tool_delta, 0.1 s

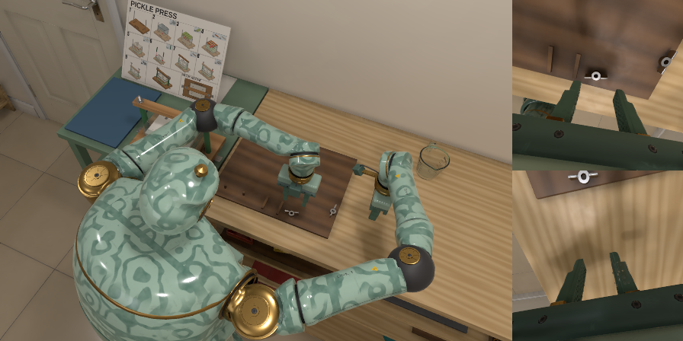R 365 1020 611, 0 100 0, 36 0 93, 35. L 138 1024 649, -1 100 0, 93 1 -37, 47. Base. Camera 1123, 2 81 59, 100 -2 0

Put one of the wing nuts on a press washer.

R500500500 L498499526500500487510 B500500500
